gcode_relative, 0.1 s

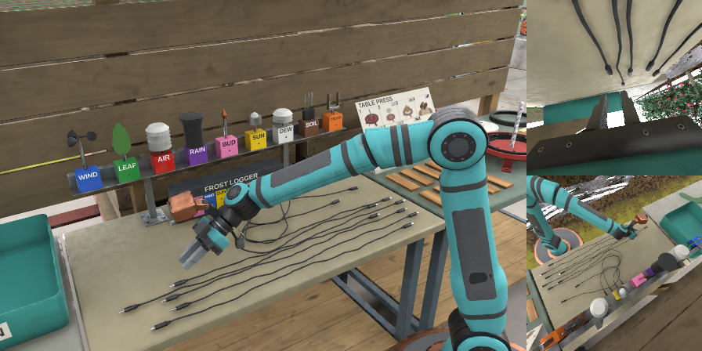R 548 630 70, 4 82 -57, -100 5 0, 23. Camera -346 925 768, 76 -47 -44, -54 -84 -4

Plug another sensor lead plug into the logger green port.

G91 G1 X0.4 Y2.7 Z-9.4
